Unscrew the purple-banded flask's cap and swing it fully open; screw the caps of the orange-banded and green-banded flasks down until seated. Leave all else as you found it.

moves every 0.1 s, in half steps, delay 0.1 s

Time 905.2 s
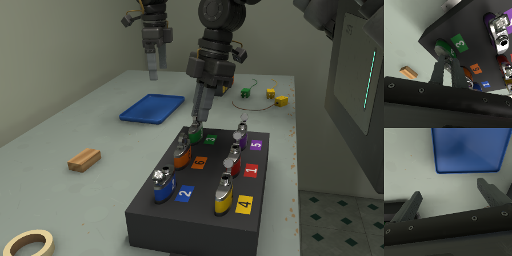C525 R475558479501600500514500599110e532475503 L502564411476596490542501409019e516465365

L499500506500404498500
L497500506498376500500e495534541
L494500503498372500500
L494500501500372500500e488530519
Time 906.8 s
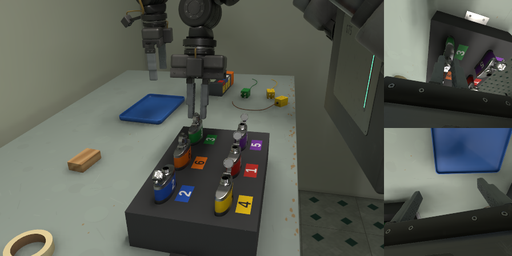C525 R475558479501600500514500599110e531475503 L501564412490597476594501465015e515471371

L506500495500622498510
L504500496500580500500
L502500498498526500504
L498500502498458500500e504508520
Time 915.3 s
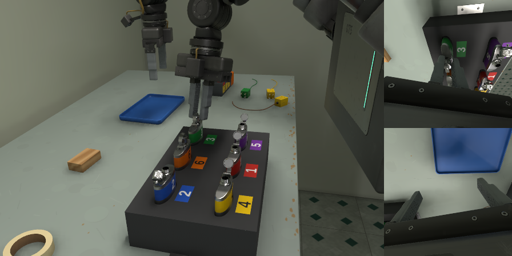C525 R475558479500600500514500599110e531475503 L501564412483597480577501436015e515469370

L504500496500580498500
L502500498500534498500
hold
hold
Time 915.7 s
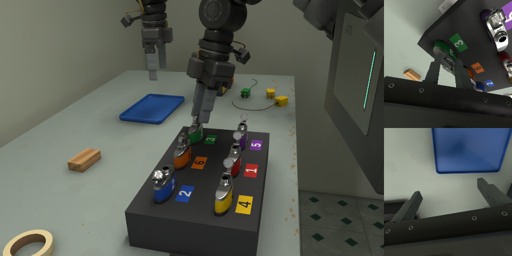C525 R475558479501600500514500599110e532475503 L502565411476597490539500408027e516465364

hold
L500500498500500500500
hold
hold
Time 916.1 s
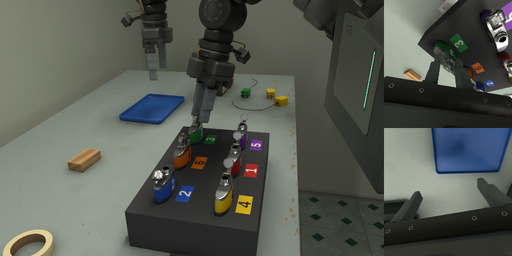C525 R475558479501600500514500599110e532475503 L502565411476597490539500408027e515465364

hold
L504482502
L508460503500500500513
L513430505
L513410505500500500533e546448481
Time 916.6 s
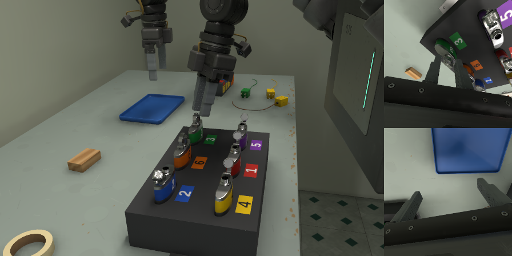C525 R475558479501600500514500599110e532475503 L503560412476597490539500408033e517463364

L508392503e556442478
L504388502500500500516e558446477
L502402500
L500426500
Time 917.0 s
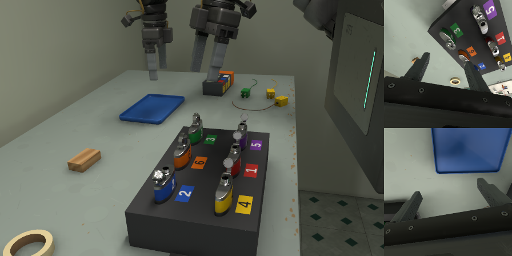C525 R475558479501600500514500599110e531475503 L504538412476597490539500408070e527453359

L500460500
hold
hold
hold
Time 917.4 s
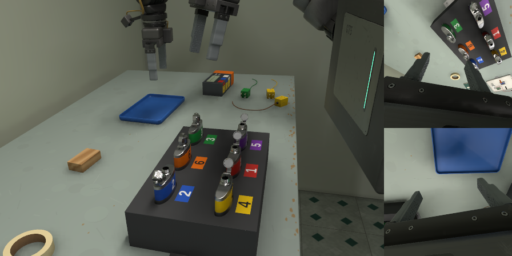C525 R475558479501600500514500599110e532475503 L504531412476597490539500408070e532449357

hold
hold
hold
hold
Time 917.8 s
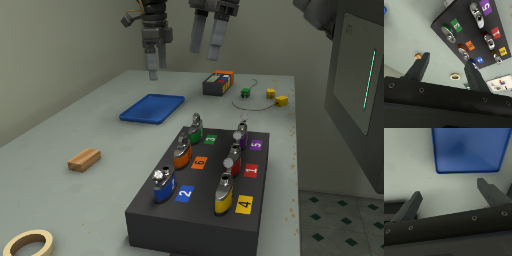C525 R475558479500600500514500599110e532475503 L504531412476597490539500408070e532449357

hold
hold
hold
hold
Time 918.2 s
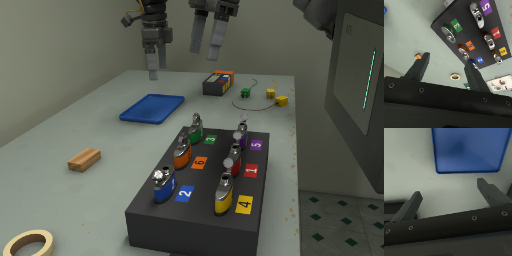C525 R475558479501600500514500599110e532475503 L504531412476597490539500408070e532449357

done
